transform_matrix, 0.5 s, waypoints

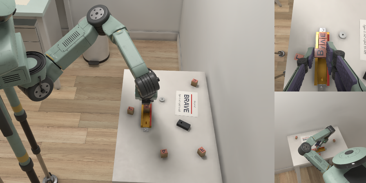R 645 -123 97, 19 50 -85, 93 -36 -1, 25. Base. Camera 313 -937 1052, 24 65 -72, 94 -34 0
matrix: 0.307 0.933 0.185 0.645 0.791 -0.359 0.496 -0.123 0.530 -0.006 -0.848 0.097; gripper: 0.025
base: 0.000 0.000 0.000

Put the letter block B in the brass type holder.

matrix: 0.322 0.926 0.197 0.641 0.789 -0.378 0.484 -0.152 0.523 -0.001 -0.852 0.060; gripper: 0.022
